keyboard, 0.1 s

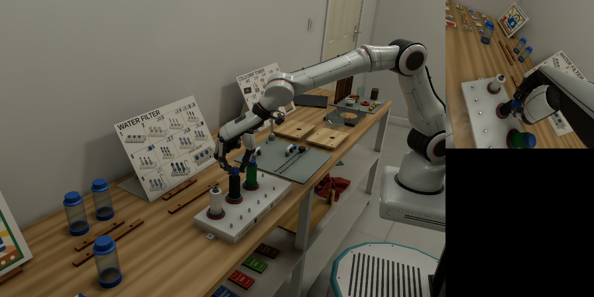R 40 575 1026, 0 100 0, -100 0 -2, 21, tips 21 45 177, 33 86 177, 9 87 178, -14 61 79, -31 60 72. Base. Camera 1517, 0 44 90, 100 0 0

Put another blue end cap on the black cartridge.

> f3 x15
